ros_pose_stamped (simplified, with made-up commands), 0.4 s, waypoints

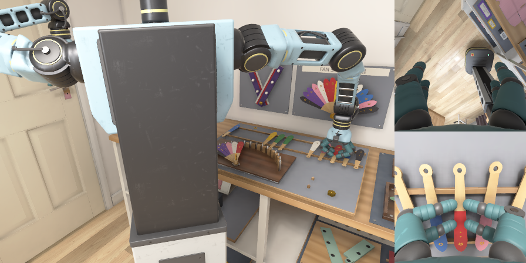R 221 -670 793, 0 1 -100, 72 69 0, 7, tips 19 -11 109, 19 11 109, -19 14 109, -19 -14 109. L 362 306 1165, 0 0 -100, 0 -100 0, 112, tips 19 66 131, 19 -66 131, -19 -66 131, -19 66 131. Base. Camera -574 8 1322, 91 -13 -40, -16 -99 -5
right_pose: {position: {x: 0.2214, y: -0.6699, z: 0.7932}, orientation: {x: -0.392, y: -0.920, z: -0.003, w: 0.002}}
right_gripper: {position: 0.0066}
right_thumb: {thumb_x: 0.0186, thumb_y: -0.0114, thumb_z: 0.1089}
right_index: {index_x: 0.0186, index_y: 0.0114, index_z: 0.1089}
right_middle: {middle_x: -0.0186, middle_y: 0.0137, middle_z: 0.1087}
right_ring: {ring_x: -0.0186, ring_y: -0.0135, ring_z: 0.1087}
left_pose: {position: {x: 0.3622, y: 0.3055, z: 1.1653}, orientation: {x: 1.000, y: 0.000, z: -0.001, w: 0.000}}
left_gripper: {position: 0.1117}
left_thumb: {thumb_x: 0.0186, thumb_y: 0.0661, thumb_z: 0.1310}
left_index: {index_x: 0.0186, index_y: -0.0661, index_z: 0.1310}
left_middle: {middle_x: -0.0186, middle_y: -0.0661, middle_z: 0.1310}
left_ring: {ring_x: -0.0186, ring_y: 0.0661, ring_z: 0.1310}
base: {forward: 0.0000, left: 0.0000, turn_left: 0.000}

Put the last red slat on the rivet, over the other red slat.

right_pose: {position: {x: 0.2298, y: -0.6322, z: 0.8379}, orientation: {x: -0.380, y: -0.925, z: -0.003, w: 0.002}}
right_gripper: {position: 0.0000}
right_thumb: {thumb_x: 0.0186, thumb_y: -0.0091, thumb_z: 0.1076}
right_index: {index_x: 0.0186, index_y: 0.0074, index_z: 0.1060}
right_middle: {middle_x: -0.0186, middle_y: 0.0100, middle_z: 0.1073}
right_ring: {ring_x: -0.0186, ring_y: -0.0097, ring_z: 0.1072}
left_pose: {position: {x: 0.3623, y: 0.3054, z: 1.1654}, orientation: {x: 1.000, y: 0.000, z: -0.001, w: 0.001}}
base: {forward: 0.0000, left: 0.0001, turn_left: 0.000}
